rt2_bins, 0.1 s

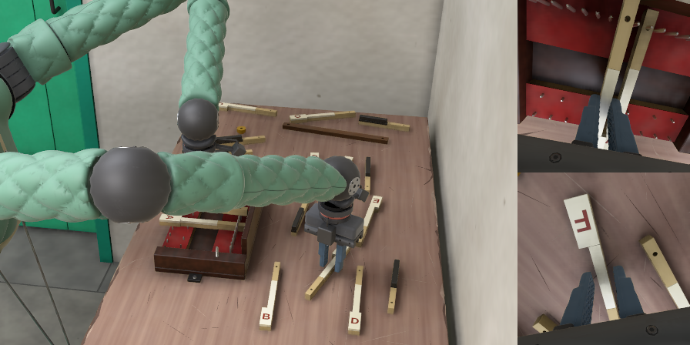R 881 -24 24, 0 0 -100, 92 -39 0, 24. L 583 82 74, -1 0 -100, -2 -100 0, 11. Base. Camera 892 -1284 1024, -11 84 -53, 99 13 1

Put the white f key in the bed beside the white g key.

0 128 128 127 128 128 128 199 128 128 126 128 128 128 240 128 128 128
